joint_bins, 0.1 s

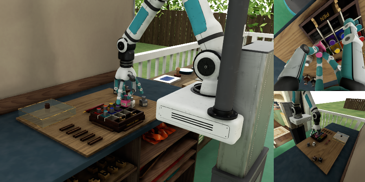R joints 2 20 123 -1 37 -4, 490 -12 116, -1 -1 -100, 100 5 -1, 17, tips 0 -17 147, 97 -31 142, 10 13 147, -9 13 147, -94 -30 143. Torso joints 784. Base. Camera -302 942 560, 57 -75 -32, -79 -61 4

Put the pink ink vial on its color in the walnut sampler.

127 130 127 129 127 131 4 128 128 128 128 128 128 128 128 128 128 128 128 128 128 128 128 128 128 128
